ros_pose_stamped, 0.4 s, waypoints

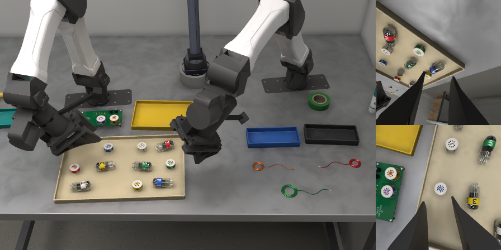R 280 -289 75, -15 44 -88, 94 33 0, 39. L 393 -41 89, 2 -52 -85, 93 33 -18, 39. Camera 1167 -111 955, -71 5 -70, 9 100 -2
right_pose: {position: {x: 0.2802, y: -0.2885, z: 0.0752}, orientation: {x: -0.561, y: -0.793, z: -0.140, w: 0.195}}
right_gripper: {position: 0.0390}
left_pose: {position: {x: 0.3927, y: -0.0407, z: 0.0895}, orientation: {x: 0.537, y: 0.799, z: -0.220, w: 0.157}}
left_gripper: {position: 0.0390}

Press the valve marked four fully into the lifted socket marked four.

right_pose: {position: {x: 0.2859, y: -0.2903, z: 0.0685}, orientation: {x: -0.475, y: -0.862, z: -0.087, w: 0.155}}
left_pose: {position: {x: 0.4130, y: -0.0857, z: 0.0905}, orientation: {x: 0.706, y: 0.655, z: -0.141, w: 0.229}}
